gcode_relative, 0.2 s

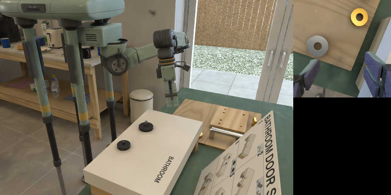R 548 -143 138, 19 -7 -98, 22 -97 11, 70. Base. Camera 710 -949 529, -29 86 -42, 95 32 -1

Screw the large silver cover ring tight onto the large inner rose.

G91 G1 X6.8 Y35.1 Z-28.1 A2.3 B6.5 C2.4 S70.2
